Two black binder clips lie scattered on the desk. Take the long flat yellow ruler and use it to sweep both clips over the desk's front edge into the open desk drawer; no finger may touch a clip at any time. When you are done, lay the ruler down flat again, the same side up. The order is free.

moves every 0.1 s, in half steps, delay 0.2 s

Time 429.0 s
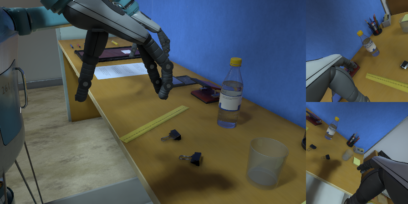C524 R493534340500600500597500522096t515488623i521606624m504606625e408486294 L501549463500600500403500477096t515512623i521394624m504394625e439523517

hold
Rm500498500
Ri498500500m500481499
Ri496500500m500456485
Ri495500500m501444462
Ri496500500m502456456
Rm502480467
Rm501495485
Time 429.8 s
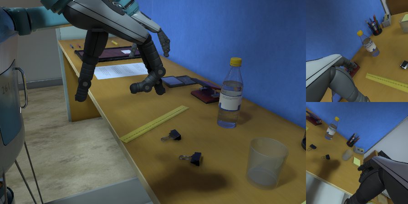C524 R493534340500600500597500522077t515488623i517605624m505554602e408486294 L501549463500600500403500477096t515512623i521394624m504394625e439523517

Rm501498493
Ri499497501m500500495
R500512502500494500500t500506501i500489501
R498528506500482500500t500511502i500484500
R499548512500472500500t500512501i500487497
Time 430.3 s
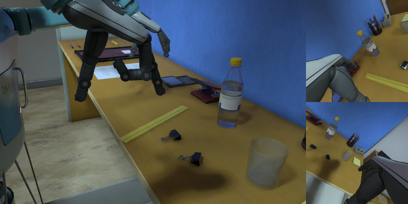C524 R493534340500600500597500523071t515488623i515604624m506543575e408486294 L501549463500600500403500477096t515512623i521394624m504394625e439523517

R499566516500466500500t500511500i500489490
R499574520500464500500t500510494i501488483
R499574524500464500500t500511488i501492488
R499574528500464500500t500512483i500497492
R499574530500464500500t501509492i500499498
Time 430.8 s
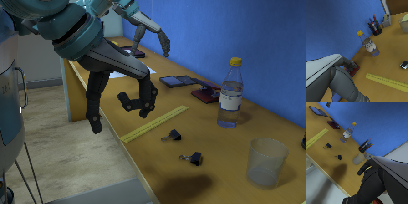C524 R492549345500600500587500549041t515506622i516579612m506544574e413497289 L501549463500600500403500477096t515512623i521394624m504394625e439523517

R500570536500462500500t500508501i501492496m500500497
R500566540500462500500t500501497i500499499m500499500e546578494
R499560534500468500500t499503497i500496499m500500499e542620494
R499548532500474500500t500498494i499504501m500500501e536644504
R501536534500478500500m500500501
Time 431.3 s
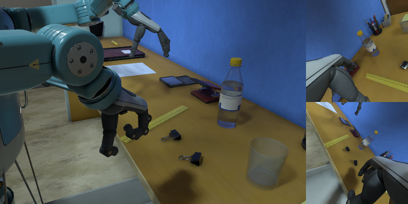C524 R492568354500600500565500576026t516518611i517575607m506543573e424515286 L501549463500600500403500477096t515512623i521394624m504394625e439523517

R502536538500476500500
R500546548500470500500
R503548558500466500500
R503544564500464500500
R503540568500462500500
